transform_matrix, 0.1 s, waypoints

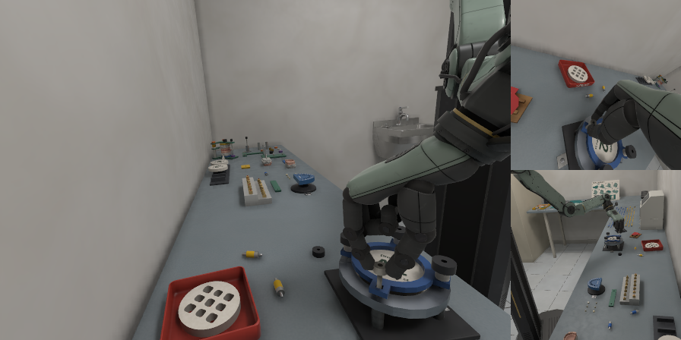R 670 187 111, 0 0 -100, 37 -93 0, 1, tips 20 42 148, 21 71 150, 8 53 76, -13 51 67. Camera 929 355 317, -44 -86 -25, -88 48 -8
matrix: 0.930 0.367 0.001 0.670 0.367 -0.930 0.001 0.187 0.002 -0.001 -1.000 0.111; gripper: 0.001; thumb: 0.020 0.042 0.148; index: 0.021 0.071 0.150; middle: 0.008 0.053 0.076; ring: -0.013 0.051 0.067

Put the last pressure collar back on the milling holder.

matrix: 0.935 0.354 0.001 0.669 0.354 -0.935 0.003 0.187 0.001 -0.002 -1.000 0.104; gripper: 0.000; thumb: 0.020 0.051 0.146; index: 0.023 0.061 0.147; ring: -0.013 0.051 0.068
